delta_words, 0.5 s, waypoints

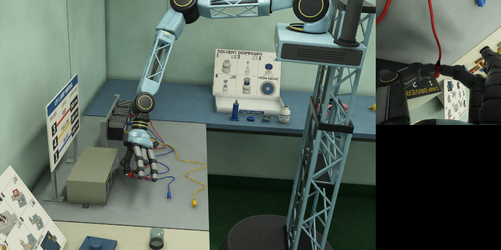R -156 823 1349, -6 80 -59, 64 -43 -64, 5, tips 0 -17 157, 30 95 176, 0 11 159, -30 94 176. Camera 898, 2 41 91, 100 -6 0

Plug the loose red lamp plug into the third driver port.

R right 2 away 29 tipnear 9 cw 15 tipright 11 close 5t500516489i500499500m500473481r500500500
